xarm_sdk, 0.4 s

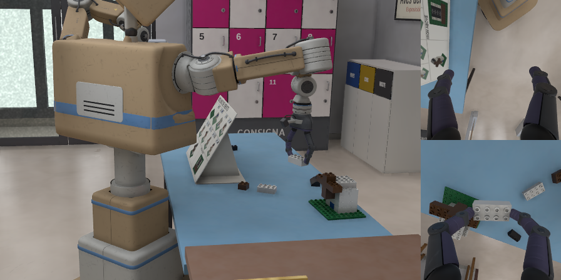R 357 -417 165, 0 1 -100, 37 93 1, 56, tips 0 -35 145, 0 38 146. L 308 239 295, 0 0 -100, -86 50 0, 126, tips 0 75 146, 0 -73 147. Base. Camera -1145 -1106 629, 80 55 -24, 57 -82 1
right.set_servo_cartesian([356.5, -417.4, 165.0, 179.5, -0.2, 158.1])
right.set_gripper_position(380)
right.move_thumb(0.0, -35.2, 145.5)
right.move_index(0.0, 37.7, 146.3)
left.set_servo_cartesian([308.4, 239.0, 295.4, -180.0, 0.3, -120.2])
left.set_gripper_position(850)
left.move_thumb(0.0, 74.8, 145.8)
left.move_index(0.0, -73.3, 147.1)
base.move(0.0, 0.0, 0.0)

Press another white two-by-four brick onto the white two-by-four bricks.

right.set_servo_cartesian([384.4, -519.3, 169.6, 180.1, -0.1, 141.1])
right.set_gripper_position(280)
right.move_thumb(0.0, 0.2, 132.7)
right.move_index(0.0, -14.4, 123.4)
left.set_servo_cartesian([308.7, 238.6, 295.4, -180.0, 0.2, -120.2])
left.move_thumb(0.0, 75.3, 145.8)
left.move_index(0.0, -73.4, 147.2)
base.move(0.0, -0.2, 0.0)
